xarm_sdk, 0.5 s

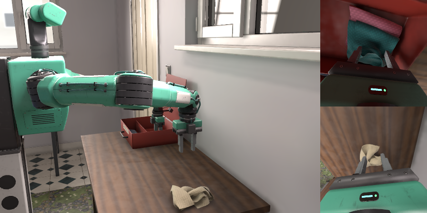R 592 -328 178, 0 1 -100, 100 0 0, 42. L 664 251 43, 0 0 -100, 1 -100 0, 70. Base. Camera 130 -1332 618, 32 92 -23, 94 -33 -2
right.set_servo_cartesian([592.2, -328.4, 178.5, -179.8, -0.3, 89.9])
right.set_gripper_position(328)
left.set_servo_cartesian([664.2, 251.0, 43.4, 179.8, 0.2, 0.4])
left.set_gripper_position(543)
base.move(0.0, 0.0, 0.0)

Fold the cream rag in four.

right.set_servo_cartesian([592.3, -328.5, 178.3, -179.8, -0.2, 89.9])
left.set_servo_cartesian([639.2, 251.5, 49.7, 179.8, 0.2, 0.4])
base.move(-0.1, 0.2, 0.0)
